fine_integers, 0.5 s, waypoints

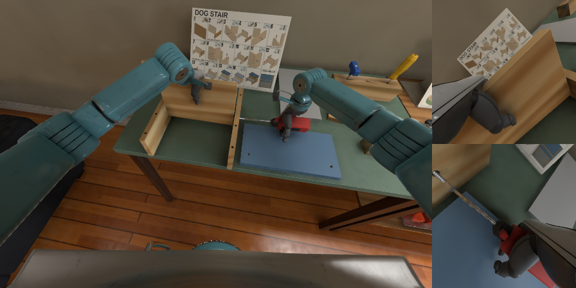R 530 -246 828, -62 11 -78, 75 -19 -63, 0, tips 10 24 123, 20 40 108, 6 30 86. L 627 71 936, 3 -2 -100, -98 20 -4, 11, tips 15 -23 124, 21 -49 125, 4 -49 125. Base. Camera 134 1 1366, 56 1 -83, 2 -100 0
53036,-24561,82760,-20095,-15918,5988,0,1046,2353,12250,2031,4038,10805,557,3048,8631,62748,7060,93643,-19793,24201,-521,1116,1471,-2259,12370,2107,-4862,12511,393,-4887,12490,0,0,0

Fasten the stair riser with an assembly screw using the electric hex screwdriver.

53101,-24588,82848,-20127,-15939,5969,0,1086,5175,11735,2031,3188,10282,681,2379,7088,62948,7063,93843,-19853,24087,-333,0,1456,-6649,10375,1706,-1857,10708,575,-3362,11560,12,-72,-4
